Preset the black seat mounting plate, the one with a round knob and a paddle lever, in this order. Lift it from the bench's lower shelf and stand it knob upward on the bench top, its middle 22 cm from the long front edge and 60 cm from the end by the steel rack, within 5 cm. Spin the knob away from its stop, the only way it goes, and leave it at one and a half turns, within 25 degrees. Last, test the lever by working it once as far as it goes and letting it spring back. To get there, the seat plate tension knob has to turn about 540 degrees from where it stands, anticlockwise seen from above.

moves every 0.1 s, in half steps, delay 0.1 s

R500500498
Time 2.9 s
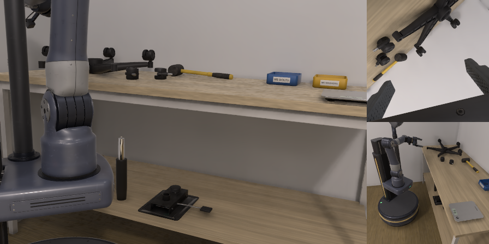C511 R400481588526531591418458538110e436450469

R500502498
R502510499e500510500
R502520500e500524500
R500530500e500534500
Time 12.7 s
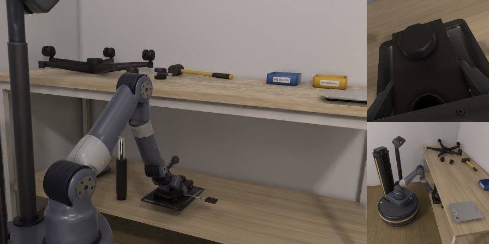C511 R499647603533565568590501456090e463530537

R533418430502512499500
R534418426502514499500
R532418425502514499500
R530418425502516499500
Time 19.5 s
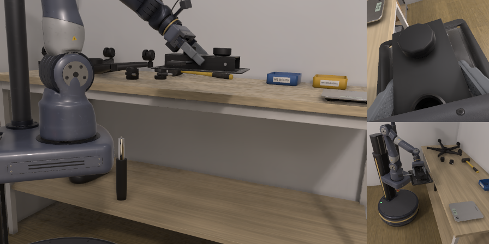C511 R519507506573564476469500405090e420425475

R498462500e503460503
R498472500e503468503
R498478500e501482502
hold
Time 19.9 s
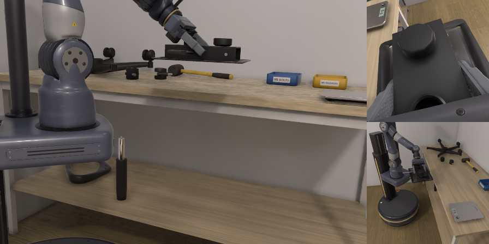C511 R519501506573565476469500405090e421416476

hold
R508492516498504500500
R520494538500508500500
R532498563500512500500
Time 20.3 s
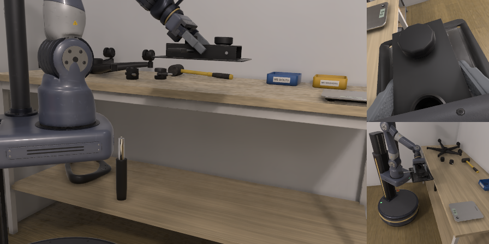C511 R520501508572565474467499406090e423415477

R537502579500514498500
R539504587500516498500
R537506587500516500500
R537506589498516500500
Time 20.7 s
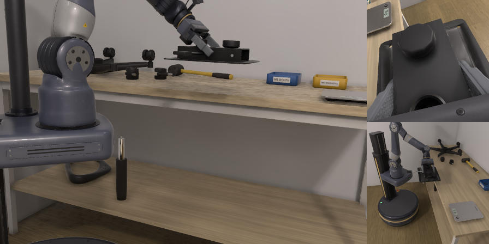C511 R529503526568565466455500411090e438417492

R535508586499516498500
R535510588500516498500
R535510588500516498500
R533510588500514498500
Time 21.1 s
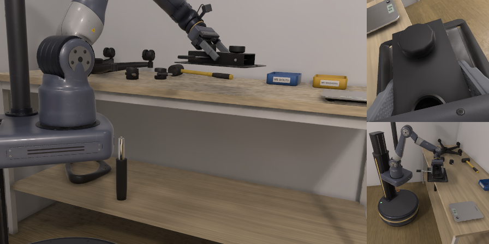C511 R537507545563564456443499418090e452425512

R531512587500514498500
R529512587500516498500
R531514587500516498500
R529516587500514498500
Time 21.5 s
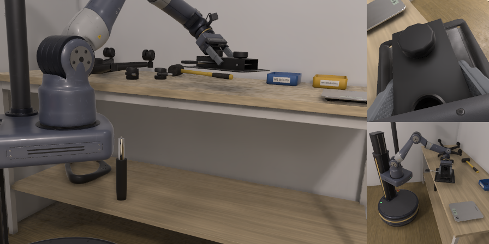C511 R544512565556564448432499426090e463439530

R526516582500512498500
R520516572500510498500
R515520565500508498500
R510528544500506498500
